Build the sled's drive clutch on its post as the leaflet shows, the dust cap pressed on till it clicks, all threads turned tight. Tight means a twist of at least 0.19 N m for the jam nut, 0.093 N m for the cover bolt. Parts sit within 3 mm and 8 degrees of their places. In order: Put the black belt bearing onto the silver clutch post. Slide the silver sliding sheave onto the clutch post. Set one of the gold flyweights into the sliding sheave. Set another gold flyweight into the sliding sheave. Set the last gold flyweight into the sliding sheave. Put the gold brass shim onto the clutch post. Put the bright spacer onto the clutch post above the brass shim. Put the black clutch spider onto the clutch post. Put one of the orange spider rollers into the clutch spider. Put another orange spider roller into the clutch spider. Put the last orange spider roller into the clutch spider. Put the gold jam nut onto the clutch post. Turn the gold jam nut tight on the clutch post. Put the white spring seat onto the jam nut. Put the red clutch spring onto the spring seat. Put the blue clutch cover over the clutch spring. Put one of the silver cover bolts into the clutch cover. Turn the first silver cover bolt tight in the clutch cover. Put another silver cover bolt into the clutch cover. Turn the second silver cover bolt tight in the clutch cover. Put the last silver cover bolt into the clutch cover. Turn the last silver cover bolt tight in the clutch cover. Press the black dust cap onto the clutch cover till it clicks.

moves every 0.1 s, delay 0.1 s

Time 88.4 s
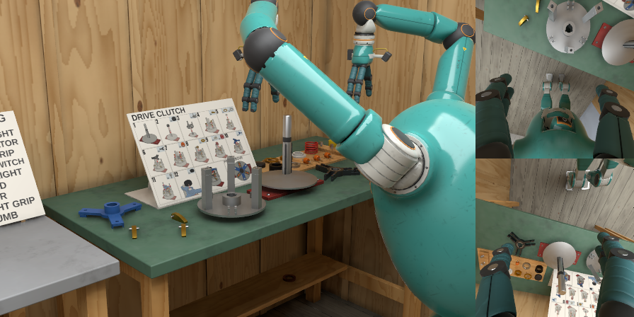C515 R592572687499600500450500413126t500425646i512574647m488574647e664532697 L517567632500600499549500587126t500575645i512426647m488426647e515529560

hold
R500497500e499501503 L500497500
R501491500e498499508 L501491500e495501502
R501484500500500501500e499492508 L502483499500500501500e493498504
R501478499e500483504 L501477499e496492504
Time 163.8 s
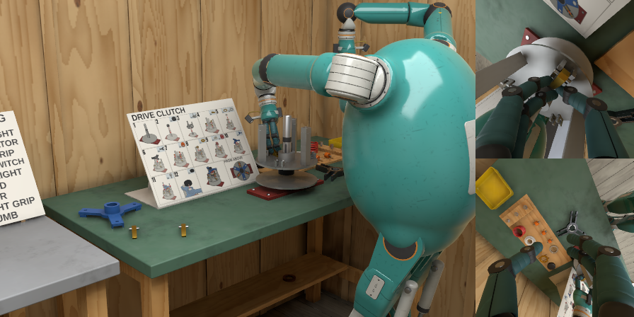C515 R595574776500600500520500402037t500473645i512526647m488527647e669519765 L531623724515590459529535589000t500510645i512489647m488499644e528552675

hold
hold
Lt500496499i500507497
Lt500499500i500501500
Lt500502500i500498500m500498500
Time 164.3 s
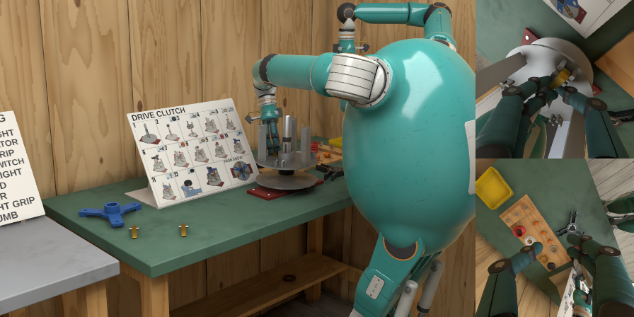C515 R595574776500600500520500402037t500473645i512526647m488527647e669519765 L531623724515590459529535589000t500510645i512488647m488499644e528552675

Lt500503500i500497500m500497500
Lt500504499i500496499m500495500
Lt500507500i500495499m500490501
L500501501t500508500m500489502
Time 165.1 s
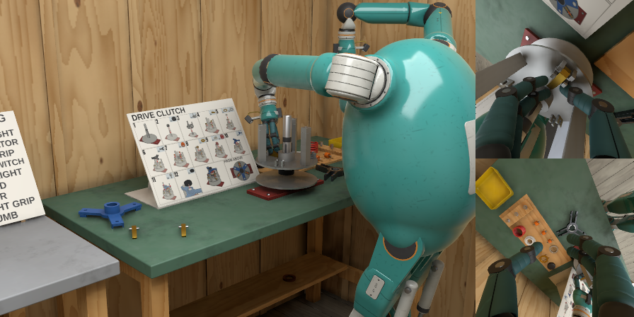C515 R595574776500600500520500402037t500473645i512526647m488527647e669519765 L531623724515590459529535589015t500517644i512483646m488485646e528552675

hold
hold
L500491500t500507503
L500480500
L500463499500501500500t500501501e495473496
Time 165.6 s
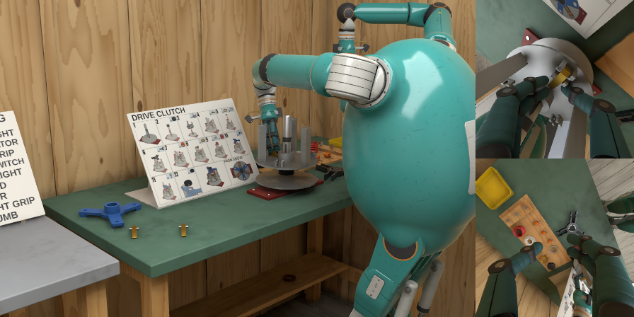C515 R595574776500600500520500402037t500473645i512526647m488527647e669519765 L531620724515590459529535589022t500522646i512483646m488484646e526549675

L499451496501502500500t500500499i500497500m500496500
L495444491502505501500t500498499
L491446483502507502500t500499499i500497500
L484453472504510502500
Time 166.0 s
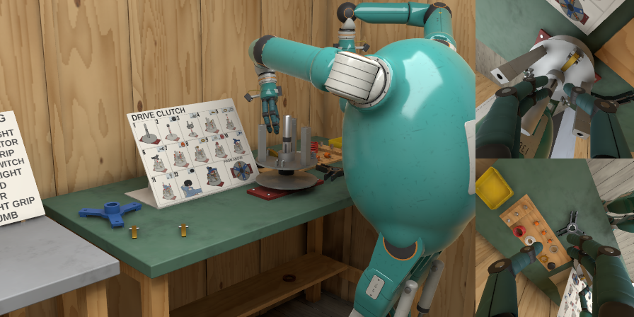C515 R595574776500600500520500402037t500473645i512526647m488527647e669519765 L529599721511591461533534588024t500522646i512481646m488481646e520532669

L477464462505513503500
L472480453506514503500
L469495449506515503500e465479443
L469507448506515503500e469488441
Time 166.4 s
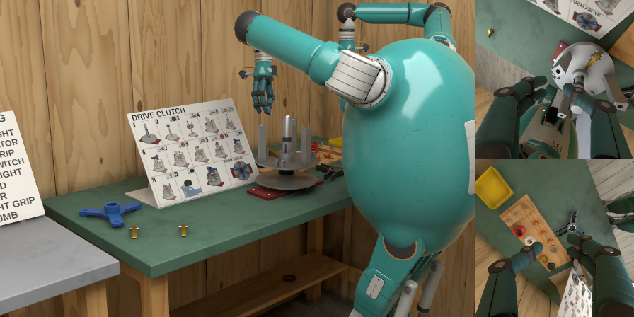C515 R595574776500600500520500402037t500473645i512526647m488527647e669519765 L518586703500595469548528583025t500522646i512480646m488480646e504519646

L470514449506515502500e472496440
L470519450507516502500e476502439
L470524450507516502500e480508438
L471525452507515501500e486510436
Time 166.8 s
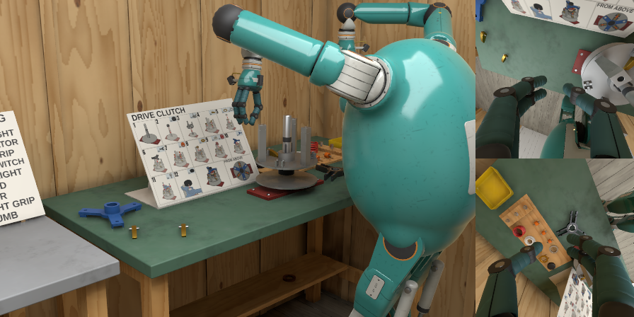C515 R595575776500600500520500402037t500473645i512526647m488527647e669519765 L505593681489597480566522572025t500522646i512480646m488480646e494519618

L471528452507515501500e491513436
L471529453507515501500e497513436
L472531453507515500500
L471530454508515499500
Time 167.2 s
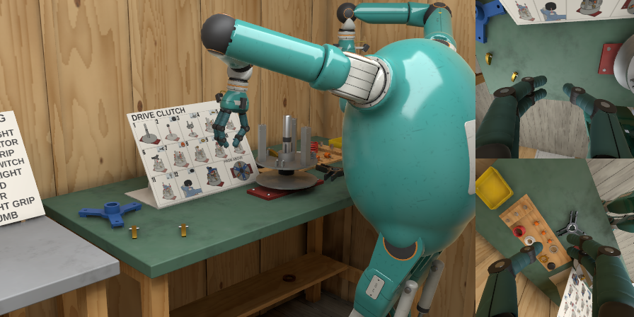C515 R595574776500600500520500402037t500473645i512526647m488527647e669519765 L492606660485599494581515557025t500522646i512480646m488480646e492525590

L472532454508515499500
L472532455508515499500
L472533455507515499500
L472534456507515499500
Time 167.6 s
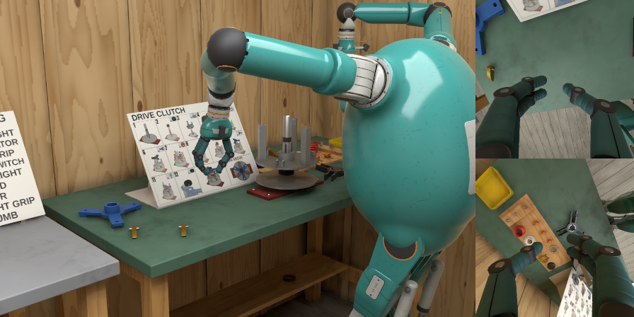C515 R595574776500600500520500402037t500473645i512526647m488527647e669519765 L480620640488599509592508538025t500522646i512480646m488480646e499530567

L472534456507515498500
L474531459507515498500
L477528464506513499500
L483521474504509499500
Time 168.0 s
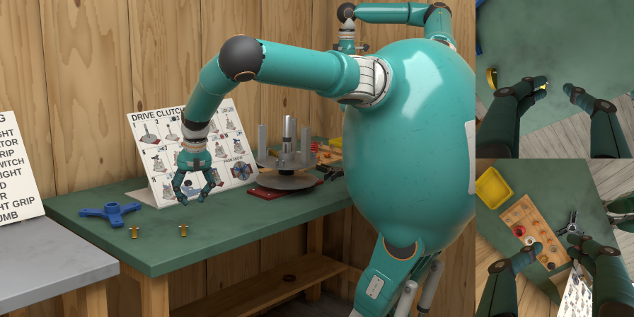C515 R595574776500600500520500402037t500473645i512526647m488527647e669519765 L469634622495597522598501518025t500522646i512480646m488480646e504533558

L489513483503506499500
L495506492
hold
hold
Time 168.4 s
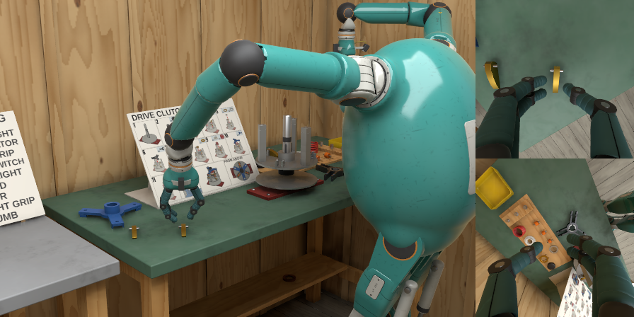C515 R595574776500600500520500402037t500473645i512526647m488527647e669519765 L465639616498597526599500511025t500522646i512480646m488480646e504534558

L500500501500501500500
hold
L500502500t500498499i500501500m500501500
L501507499t500494498i500504499m500503499
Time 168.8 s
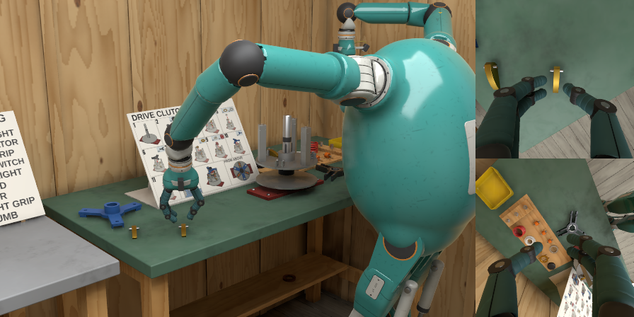C515 R595574776500600500520500402037t500473645i512526647m488527647e669519765 L465639616498597526600500510024t500521645i512480646m488480646e504535558

L502513499t500498500i500501500m500501500e495502506
L502517499t500492497i500506498m500506498
L501516500t500501501i500500501m500501501
L501513499t500496499i500504499m500503499
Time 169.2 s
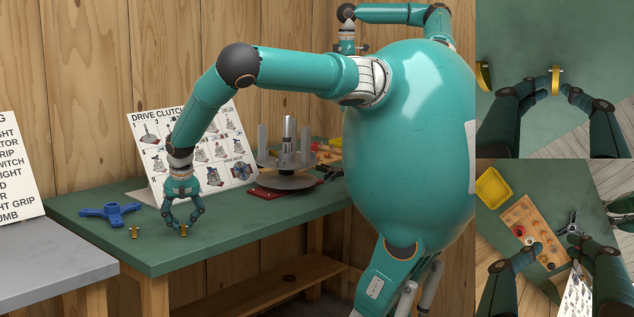C515 R595574776500600500520500402037t500473645i512526647m488527647e669519766 L465646616498597526600500510014t500515643i512484645m488484645e501537561

L500508500t500504502i500498501m500498501
L500504499
hold
hold
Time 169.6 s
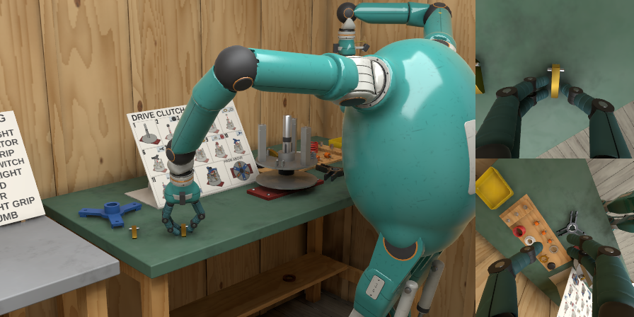C515 R595574776500600500520500402037t500473645i512526647m488527647e669519765 L465648615498597526600500510019t500519645i512482646m488483646e501538562

Lt500495500i500504500m500503501
Lt500495500
Lt500495500m500504500
Lt500495500i500505500m500505500
Li500504500m500505500
